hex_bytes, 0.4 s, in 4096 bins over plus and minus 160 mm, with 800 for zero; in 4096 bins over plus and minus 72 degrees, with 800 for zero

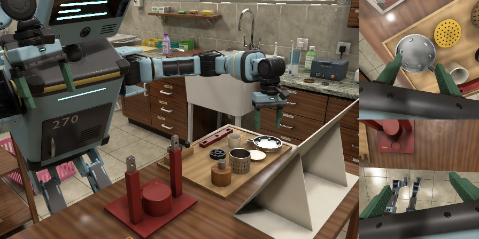R -312 234 720, 18 98 -5, -49 4 -87, 110. L 307 474 1047, 1 100 -7, -100 0 -9, 64. Base. Camera 577, -1 39 92, 100 2 0

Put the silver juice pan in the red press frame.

8008008008008008000007B07C59968078017F6000800800800
